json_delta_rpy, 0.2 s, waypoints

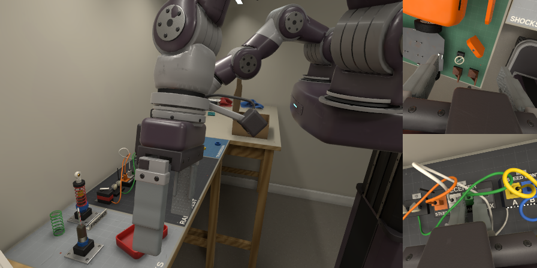R 616 23 897, 57 0 -82, 0 -100 0, 14. L 319 445 1085, 0 27 -96, 0 -96 -27, 94. Base. Camera 223 664 1281, 24 -91 -33, -96 -27 4

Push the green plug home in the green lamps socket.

{"right": {"position": {"x": -0.9, "y": -1.2, "z": 1.9}, "rotation": {"roll": -0.6, "pitch": 0.1, "yaw": 0.4}, "grip": 0.16}, "left": {"position": {"x": -0.3, "y": 0.0, "z": -0.1}, "rotation": {"roll": -0.3, "pitch": -0.7, "yaw": -0.4}}, "base": {"forward": -0.3, "left": -0.1, "turn_left": 0.0}}
